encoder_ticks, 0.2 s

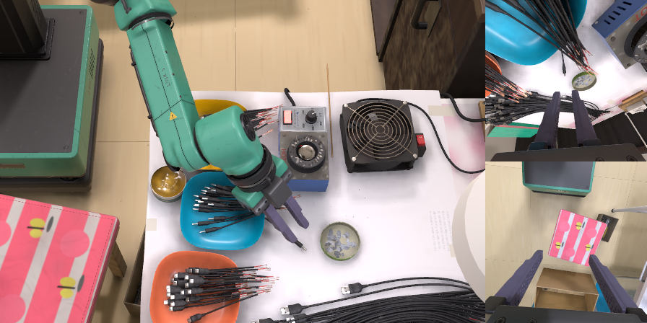R joints 115 6 -87 86 115 -97 82, 421 72 158, 0 0 -100, 0 100 0, 80. L joints -57 130 22 51 107 -53 40, 538 647 79, 27 46 -85, -74 66 12, 19. Torso joints 362. Camera 925 549 1100, -44 1 -90, 1 100 1
3356,2115,1059,3022,3351,943,2980,80,1401,3524,2302,2623,3263,1444,2505,19,362

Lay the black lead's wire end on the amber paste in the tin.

3357,2111,1064,3014,3351,936,2979,80,1399,3526,2309,2615,3264,1436,2499,19,348
